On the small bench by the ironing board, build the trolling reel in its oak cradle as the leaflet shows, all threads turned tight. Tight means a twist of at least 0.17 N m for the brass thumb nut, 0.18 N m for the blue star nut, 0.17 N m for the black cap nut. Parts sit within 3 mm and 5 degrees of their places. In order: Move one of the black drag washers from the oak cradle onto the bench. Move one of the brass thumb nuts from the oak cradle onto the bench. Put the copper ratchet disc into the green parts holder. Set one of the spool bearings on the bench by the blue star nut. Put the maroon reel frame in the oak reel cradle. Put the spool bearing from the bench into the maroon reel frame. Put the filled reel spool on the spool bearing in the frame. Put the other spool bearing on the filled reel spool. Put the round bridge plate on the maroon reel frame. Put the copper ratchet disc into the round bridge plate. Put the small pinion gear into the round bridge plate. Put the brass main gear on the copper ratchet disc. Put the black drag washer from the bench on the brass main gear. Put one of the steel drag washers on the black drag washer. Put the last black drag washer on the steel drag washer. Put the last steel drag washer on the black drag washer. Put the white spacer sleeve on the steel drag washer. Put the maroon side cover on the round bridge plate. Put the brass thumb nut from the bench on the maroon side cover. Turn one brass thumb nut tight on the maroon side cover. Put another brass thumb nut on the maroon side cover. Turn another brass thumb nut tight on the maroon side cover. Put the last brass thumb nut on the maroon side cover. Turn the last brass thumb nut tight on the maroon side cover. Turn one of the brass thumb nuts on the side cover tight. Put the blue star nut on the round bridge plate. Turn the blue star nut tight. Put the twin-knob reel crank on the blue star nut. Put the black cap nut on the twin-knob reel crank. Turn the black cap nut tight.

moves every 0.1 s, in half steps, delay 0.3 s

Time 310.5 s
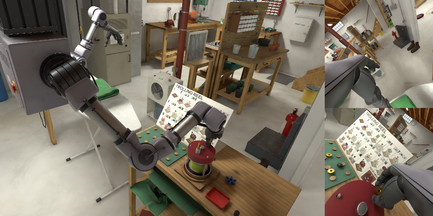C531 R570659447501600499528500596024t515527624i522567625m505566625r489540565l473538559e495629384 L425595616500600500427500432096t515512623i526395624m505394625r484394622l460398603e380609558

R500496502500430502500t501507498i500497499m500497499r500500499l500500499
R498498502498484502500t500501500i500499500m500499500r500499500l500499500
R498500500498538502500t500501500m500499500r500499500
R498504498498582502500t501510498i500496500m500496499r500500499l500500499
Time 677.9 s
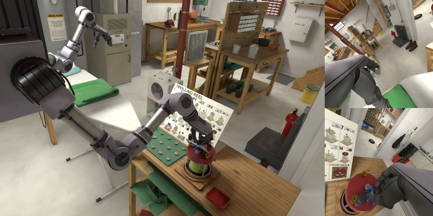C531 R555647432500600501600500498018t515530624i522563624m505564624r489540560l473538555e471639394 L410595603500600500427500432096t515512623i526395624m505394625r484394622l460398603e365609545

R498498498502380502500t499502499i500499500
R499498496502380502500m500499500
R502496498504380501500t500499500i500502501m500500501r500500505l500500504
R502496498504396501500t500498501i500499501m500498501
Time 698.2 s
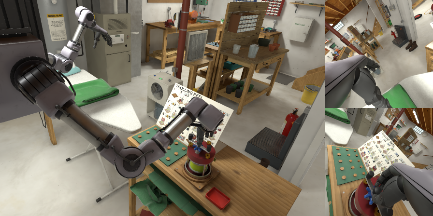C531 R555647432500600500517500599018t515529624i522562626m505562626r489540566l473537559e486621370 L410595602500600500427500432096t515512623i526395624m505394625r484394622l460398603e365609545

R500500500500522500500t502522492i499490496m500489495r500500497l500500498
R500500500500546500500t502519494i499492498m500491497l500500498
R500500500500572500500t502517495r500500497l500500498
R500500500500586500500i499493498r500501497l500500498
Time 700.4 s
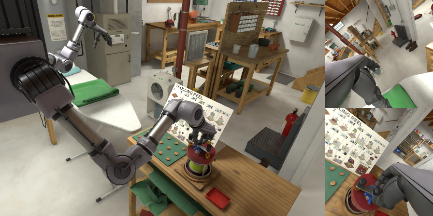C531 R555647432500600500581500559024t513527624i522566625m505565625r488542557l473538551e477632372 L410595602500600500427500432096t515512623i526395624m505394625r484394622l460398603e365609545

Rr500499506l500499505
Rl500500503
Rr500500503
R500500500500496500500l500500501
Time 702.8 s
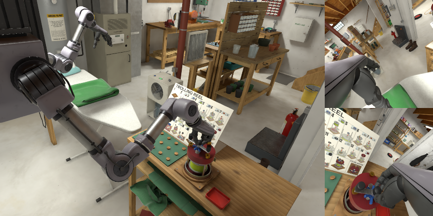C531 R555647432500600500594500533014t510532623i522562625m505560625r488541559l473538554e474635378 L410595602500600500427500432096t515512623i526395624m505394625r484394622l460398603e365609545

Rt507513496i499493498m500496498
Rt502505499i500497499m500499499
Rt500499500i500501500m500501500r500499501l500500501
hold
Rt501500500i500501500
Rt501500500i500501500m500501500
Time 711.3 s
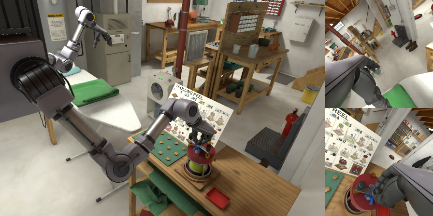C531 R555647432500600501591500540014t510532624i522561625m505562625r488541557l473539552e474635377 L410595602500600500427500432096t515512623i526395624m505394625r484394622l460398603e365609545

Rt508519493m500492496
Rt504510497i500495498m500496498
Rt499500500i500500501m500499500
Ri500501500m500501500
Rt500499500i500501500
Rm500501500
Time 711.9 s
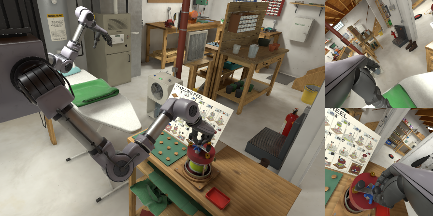C531 R555647432500600500592500540015t512532624i522563625m505561625r488543556l472540551e474635378 L410595602500600500427500432096t515512623i526395624m505394625r484394622l460398603e365609545

Rt501499500i500501500m500501500
Rt501497500i500503500m500503500
Rt501497500m500504500
hold
Rt501499500r500498503l500499503
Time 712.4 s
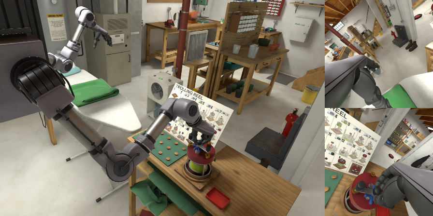C531 R555647432500600500592500540019t511529624i522564625m505563625r488543556l472540551e474635378 L410595602500600500427500432096t515512623i526395624m505394625r484394622l460398603e365609545

Rt502500500r500497506l501498505
Rt502500500r500498508l501498506
Rt502500500l500499505
Rr500500504
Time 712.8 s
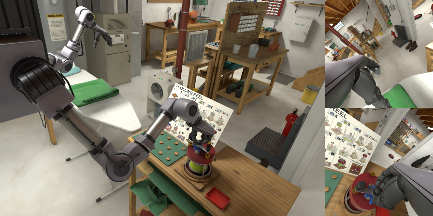C531 R555647432500600500592500540025t513527624i522567625m505566625r488542557l472539552e474635378 L410595602500600500427500432096t515512623i526395624m505394625r484394622l460398603e365609545

Rr500500503l500500502
R500500500500488500500
R498500500500468500500l500500501
R500500498500444500500
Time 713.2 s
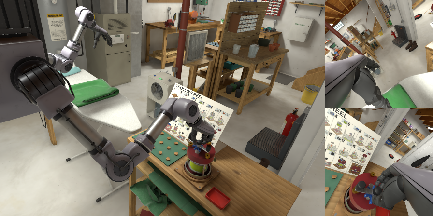C531 R555647432500600500592500540025t515527624i522567625m505567625r489540564l473538558e474635378 L410595602500600500427500432096t515512623i526395624m505394625r484394622l460398603e365609545

R500498498500422500500
R500498498502412500500
R498498500502408500500
R500498500502416500500
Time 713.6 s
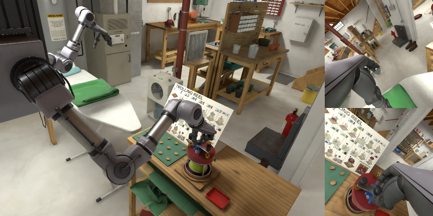C531 R555647432500600499577501564025t515527624i522567625m505567625r489540566l473538559e476632373 L410595602500600500427500432096t515512623i526395624m505394625r484394622l460398603e365609545

R500496500502430502500
R500498500502452502500t500503500i500498500m500497500
Rt500505500i500496500m500495500
R498500500500494500500
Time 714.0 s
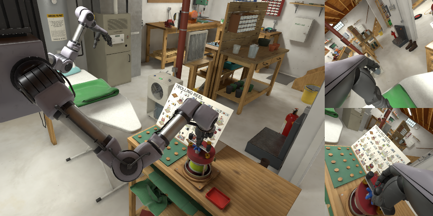C531 R554647432500600500526500597025t515527624i522567625m505567625r489540566l473538559e484623368 L410595602500600500427500432096t515512623i526395624m505394625r484394622l460398603e365609545

Rt500504500i500496500m500495500
Rt500499500i500496500m500500499
Rt501507498i500498499m500496498
Rt502518494i500494498m500491496r500500497l500500498
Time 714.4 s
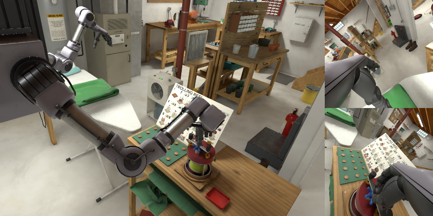C531 R554647432500600500510500600019t515530624i522563625m505564626r489540566l473538559e486621371 L410595602500600500427500432096t515512623i526395624m505394625r484394622l460398603e365609545

Rt503525491i499491497m500488495
R500500500500514500500t502519494i499493498m500490496r500500497l500500497
R502500502500538500500m500489496r500500497
R502500502500564500500r500500497l500500498
R500500502500586500500t503517494m500490496l500500498
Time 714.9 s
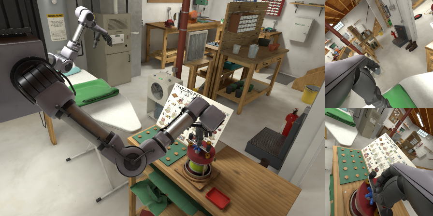C531 R554647432500600500511500599014t515532624i522560625m505563625r489540563l473538558e486621371 L410595602500600500427500432096t515512623i526395624m505394625r484394622l460398603e365609545

R500500502500586500500t504519494m500489496r500500497l500500498
R502500502500574498500t506521493i499493498m500488495l500500498
R504498499500554498500t505522492m500486494r500501497l500501498
Ri500496498m500486494l500501498
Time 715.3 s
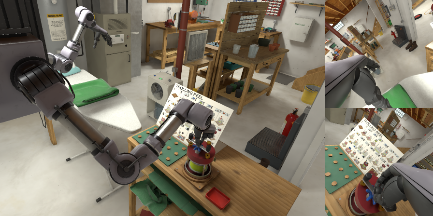C531 R554647432499600500556500583014t513532624i522560624m505563625r489540560l473538555e481625367 L410595602500600500427500432096t515512623i526395624m505394625r484394622l460398603e365609545

R504500497498508500500t503520493i500497499m500484494r500501498l500501498
Rt502518494i500498500m500485494r500501499
hold
Rt501509497i500499499m500492497
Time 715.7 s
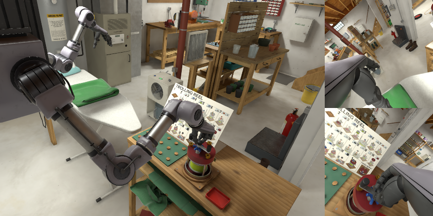C531 R554647433500600501578499562011t515534624i521556623m505564626r488541557l473539553e477632371 L410595603500600500427500432096t515512623i526395624m505394625r484394622l460398603e365609545

Rt500501500i500500499m500500499r500499501l500500501
Rt500500499i500501500m500501500
Rt500500499i500501500
Rt500500499i500501500m500501500
Rt500499500i500502500
Rt500498500i500503500m500503500
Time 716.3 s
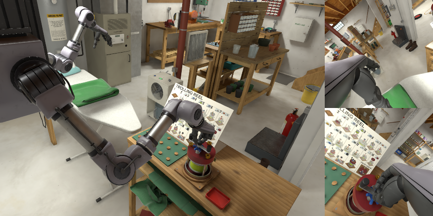C531 R554647433500600500579500562014t515532624i521557623m505565626r488541557l473539552e477632372 L410595602500600500427500432096t515512623i526395624m505394625r484394622l460398603e365609545

Rt500498500i500502499m500502500
Ri500502499
hold
hold
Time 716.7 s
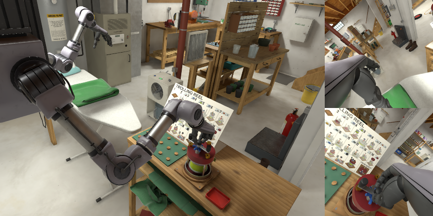C531 R554647432500600500579500561018t516530624i522560624m505567626r488541557l473539553e477632372 L410595602500600500427500432096t515512623i526395624m505394625r484394622l460398603e365609545

Ri500499500
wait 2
Rt500495500i501506501m500504499r500500503l500499503
R500500498t499494501i501509502r500499506l500499504
Ri501509502m500503500l500499505
Ri500504501r500500505l500500504
R500492500t500497500i500503500m500502500r500500503l500500503
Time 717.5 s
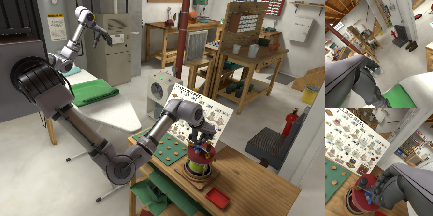C531 R555647432500600500579500562022t516528624i522563623m505568626r488541558l473539553e477632372 L410595602500600500427500432096t515512623i526395624m505394625r484394622l460398603e365609545

R500474502t500496500i500503500m500503500
R495452497t500497500m500502500r500500501
R485436486t500495500i500505500m500504500r500500501
R473434470t500493500i501507500m500507500
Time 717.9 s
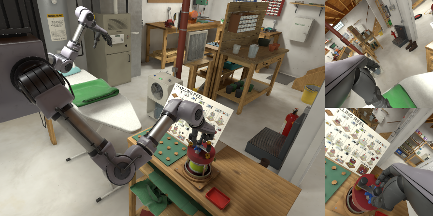C531 R555647432500600500579500562034t515523625i523571625m505572625r489540564l473538559e477631371 L410595602500600500427500432096t515512623i526395624m505394625r484394622l460398603e365609545

R460434458t500490500i501510500m500510500
R456440459
R464454466
R474470478
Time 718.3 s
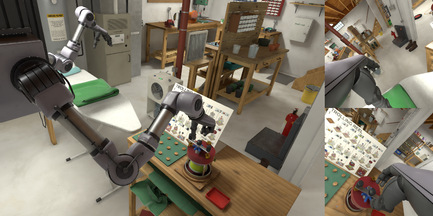C531 R552635429500600500579500562045t515517624i523577625m505577625r489540566l473538559e480625365 L410595602500600500427500432096t515512623i526395624m505394625r484394622l460398603e365609545

hold
hold
hold
R500500500
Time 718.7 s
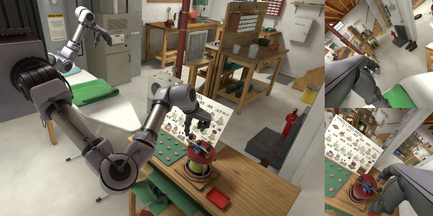C531 R544625422501600499579500562059t515510625i524584625m505584625r489540566l473538559e482606343 L410595602500600500427500432096t515512623i526395624m505394625r484394622l460398603e365609545

hold
hold
hold
hold
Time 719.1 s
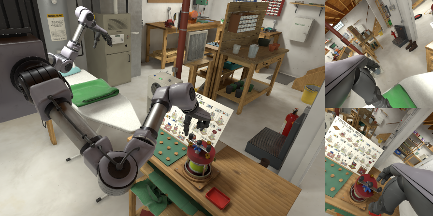C531 R544625422500600500579500562059t515510625i524584625m505584625r489540566l473538559e482604341 L410595602500600500427500432096t515512623i526395624m505394625r484394622l460398603e365609545

hold
hold
hold
hold
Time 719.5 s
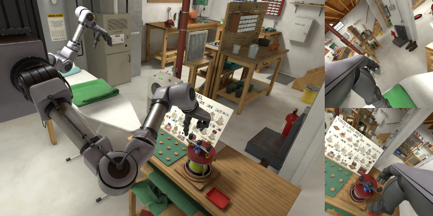C531 R544625422500600500579500562059t515510625i524584625m505584625r489540566l473538559e482604341 L410595602500600500427500432096t515512623i526395624m505394625r484394622l460398603e365609545

hold
hold
hold
hold
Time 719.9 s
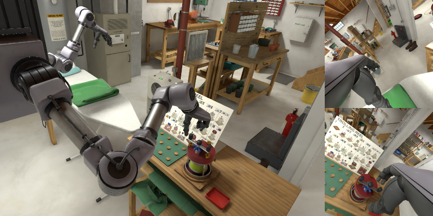C531 R544625422500600500579500562059t515510625i524584625m505584625r489540566l473538559e482604341 L410595602500600500427500432096t515512623i526395624m505394625r484394622l460398603e365609545

done
